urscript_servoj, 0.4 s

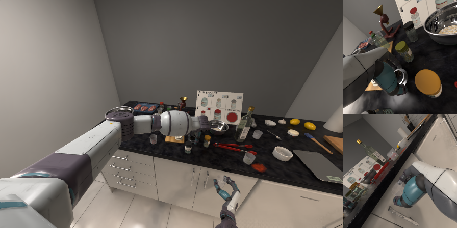R joints -1 13 -21 107 -63 -30 155, 609 -108 847, 82 53 -20, 54 -84 0, 46, tips 21 24 153, 30 91 155, 6 91 155. L joints 85 28 -90 82 40 -83 96, 819 116 933, -2 0 -100, -81 -58 2, 62, tips 21 -15 153, 31 -96 155, 6 -98 155. Torso joints 552. Base. Camera 135 33 1555, 80 31 -51, 37 -93 0
servoj([-0.0189, 0.2249, -0.3734, 1.8653, -1.0909, -0.5290, 2.7051]) # right
rq_move(156) # right
set_thumb([0.021, 0.024, 0.153]) # right
set_index([0.030, 0.091, 0.155]) # right
set_middle([0.006, 0.091, 0.155]) # right
servoj([1.4753, 0.4840, -1.5767, 1.4278, 0.7054, -1.4502, 1.6817]) # left
rq_move(123) # left
set_thumb([0.021, -0.015, 0.153]) # left
set_index([0.031, -0.096, 0.155]) # left
set_middle([0.006, -0.098, 0.155]) # left
set_torso([0.552])
set_base([0.000, 0.000, 0.0000])

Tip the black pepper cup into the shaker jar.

servoj([-0.0188, 0.2245, -0.3729, 1.8637, -1.0914, -0.5281, 2.7062]) # right
rq_move(164) # right
set_thumb([0.021, 0.026, 0.153]) # right
set_index([0.030, 0.089, 0.155]) # right
set_middle([0.006, 0.090, 0.154]) # right
servoj([1.4688, 0.4774, -1.5753, 1.4316, 0.6997, -1.4667, 1.7041]) # left
rq_move(154) # left
set_thumb([0.023, -0.050, 0.147]) # left
set_index([0.030, -0.074, 0.151]) # left
set_middle([0.006, -0.084, 0.152]) # left
